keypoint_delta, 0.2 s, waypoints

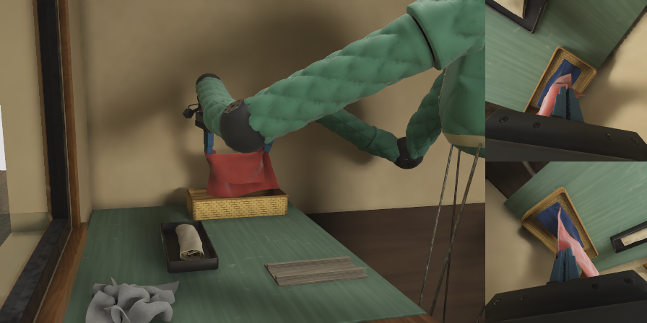R 86 240 1555, -35 94 3, -9 0 -100, 2. L -111 240 1509, -2 99 11, -51 -11 85, 3. Base. Camera 467, 0 18 98, 100 -1 0

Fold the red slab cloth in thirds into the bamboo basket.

R502495495497499502501500493 L501493496500501501501501491 B500500500
